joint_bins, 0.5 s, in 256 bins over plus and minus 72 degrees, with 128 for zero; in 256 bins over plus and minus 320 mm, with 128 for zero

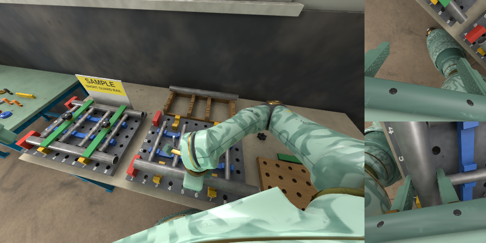R joints 69 28 -87 142 112 -129 95, 245 -84 82, 0 1 -100, 88 -47 0, 36. L joints 169 66 -141 123 -97 114 -172, 348 332 327, 0 -1 -100, 0 -100 1, 110. Torso joints 335. Base. Head -15 51. Camera 141 -20 524, 61 -16 -77, -26 -97 0

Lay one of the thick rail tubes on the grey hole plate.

127 128 128 128 127 128 127 1 128 128 128 128 128 128 128 255 128 128 128 128 128 128
